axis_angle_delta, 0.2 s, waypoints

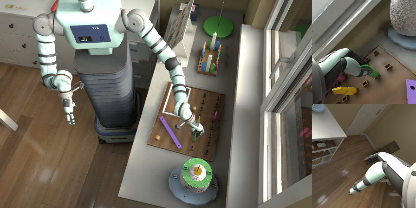R 456 -100 238, 0 0 -100, 100 0 0, 81, tips 13 -10 103, 18 89 104, 3 90 105. L 531 536 91, 13 -4 -99, -32 -95 0, 5, tips 13 -29 105, 18 -47 106, 3 -47 106. Base. Camera 1124 334 1405, -52 -1 -85, 3 100 -3

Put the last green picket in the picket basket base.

right position: 0.0 0.0 0.0; rotation: 0.69 -0.72 0.09 0.1; thumb: 0.0 0.0 0.0
left position: -0.1 0.0 3.1; rotation: -0.65 0.15 -0.75 0.7; gripper: 0.0; thumb: 0.1 -1.4 -0.5; index: 0.0 0.5 -0.3; middle: 0.0 0.5 -0.2
base: 0.0 0.0 0.0
